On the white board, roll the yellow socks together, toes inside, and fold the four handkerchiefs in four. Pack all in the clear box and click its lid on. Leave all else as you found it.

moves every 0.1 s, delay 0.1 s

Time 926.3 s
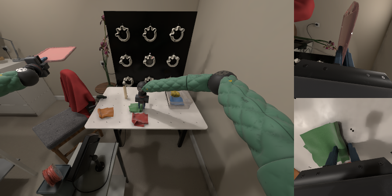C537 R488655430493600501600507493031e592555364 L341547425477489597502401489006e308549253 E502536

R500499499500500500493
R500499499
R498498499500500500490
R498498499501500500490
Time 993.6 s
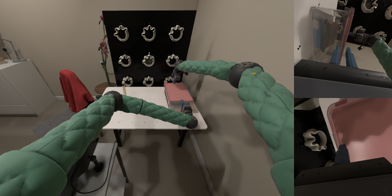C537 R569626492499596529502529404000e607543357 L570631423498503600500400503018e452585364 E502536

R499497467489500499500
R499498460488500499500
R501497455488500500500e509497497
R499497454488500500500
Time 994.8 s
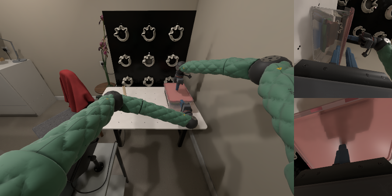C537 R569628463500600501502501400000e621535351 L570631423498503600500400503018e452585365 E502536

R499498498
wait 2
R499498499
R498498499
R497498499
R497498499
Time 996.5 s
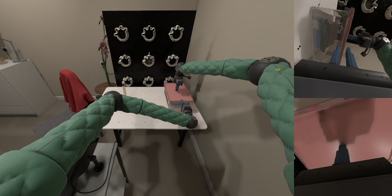C537 R569630462500600501502501400000e621537351 L570631423498503600500400503018e452585365 E502536

R500505499
R500507499
R500508499
R500510499
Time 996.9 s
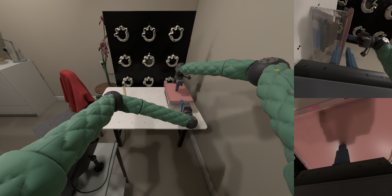C537 R569631463500600501502501400000e620537352 L570631424498503600500400503018e453585365 E502536

R500510499
R500511499
hold
hold
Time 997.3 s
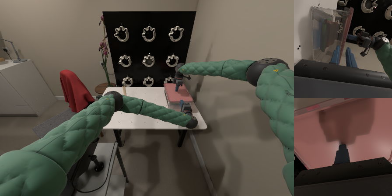C537 R569631464500600501502501400000e620538353 L570631424498503600500400503018e453585366 E502536

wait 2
R500508499
R500505499
R500501499
R500495499
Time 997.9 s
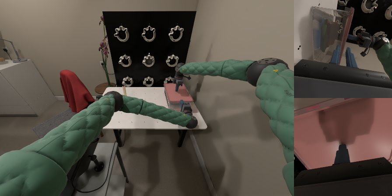C537 R569631463500600500502500400000e620538352 L570631424499503600500400503018e453585365 E502536

R499489499
R499484498
R499482498
R499485497
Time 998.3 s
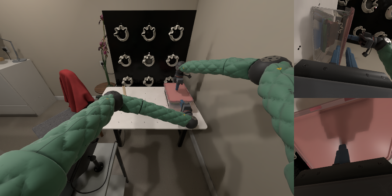C537 R569626463500600501502501400000e621535351 L570631423499503600500400503018e452585365 E502536

R498491498
hold
R499499500
hold
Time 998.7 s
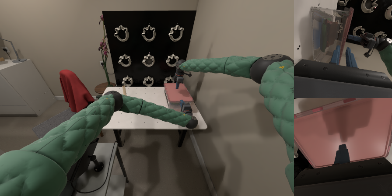C537 R569625463500600501502501400000e621534351 L570631423498503600500400503018e452585365 E502536

hold
hold
L499497499
L499496499
L499496499
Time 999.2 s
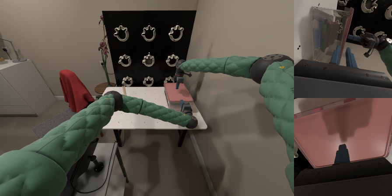C537 R569625463500600501502501400000e621534351 L570631423499503600500400503018e452584365 E502536

L499495499
L499495500
L499495500
L499495500
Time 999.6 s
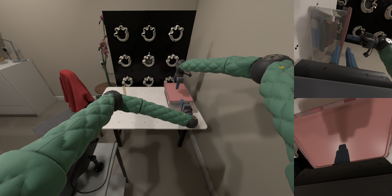C537 R569625463500600501502501400000e621534351 L570630423498503600500400503018e452584365 E502536

L499495499
L499496499
L499497499
hold
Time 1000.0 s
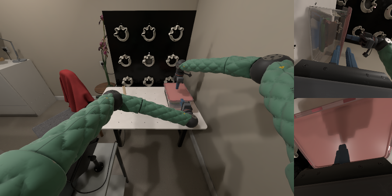C537 R569625463500600501502501400000e621534350 L570629424498503600500400503018e452584365 E502536

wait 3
L499499499
L499500498
L499501498
L499502498
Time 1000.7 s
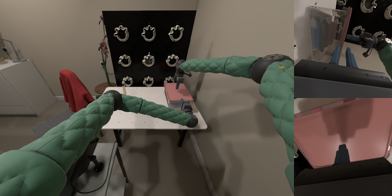C537 R569625463500600501502501400000e621534351 L570629423498503600500400503018e452584365 E502536

L499502498
L499502498
L499501497e505502499
L499500491
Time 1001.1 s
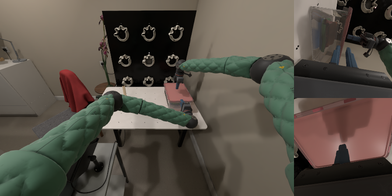C537 R569625463500600501502501400000e621534351 L570631423498503600500400503018e452585365 E502536

L500499486
L500499482
L500498483
L499498490
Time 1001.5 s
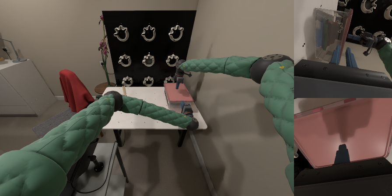C537 R569625463500600501502501400000e621534351 L570631417499503600500400503018e452585364 E502536

hold
hold
R499494498500500500516 L498495497499500500513
R499488497500500500531 L496491494498501500526
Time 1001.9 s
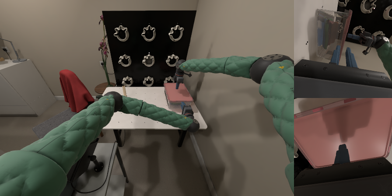C537 R569624462500600501502501400000e621534350 L570631416499503600500400503018e452585364 E502536

R498479496 L493484491497502500500e491492503
R498472495500500499540 L490478489497502500527e487488504
R497465494500500499524 L487472487498502500500e485487504
R497461494500500500521 L486469484497501500513e483486504
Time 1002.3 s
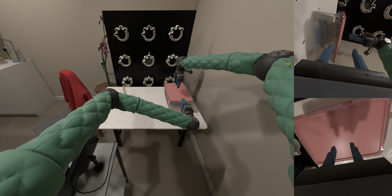C537 R568614461501600501502501400047e623528349 L566623412501507600500400507058e446580366 E502536

R497458494 L485466483497501500500
R498456494499500500516 L485465482498501500513
R498456494e492486501 L485467482498502500500
R497459494500500500516 L485467483498502500513
